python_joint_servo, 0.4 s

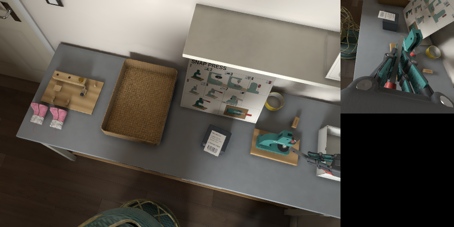R joints 136 26 -10 81 31 -77 50, 787 -408 237, -5 74 -67, 100 5 -1, 12. Torso joints 629. Base. Camera 239 -37 1370, 29 20 -94, 59 -81 1
arm.servo_j([2.373, 0.451, -0.174, 1.407, 0.546, -1.347, 0.869])
arm.gripper.move(0.012)
torso.move(0.629)
base.move(0.000, 0.000, 0.000)

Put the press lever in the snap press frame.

arm.servo_j([2.172, 0.447, -0.086, 1.079, 0.537, -1.551, 0.881])
arm.gripper.move(0.000)
base.move(0.000, 0.000, -0.001)
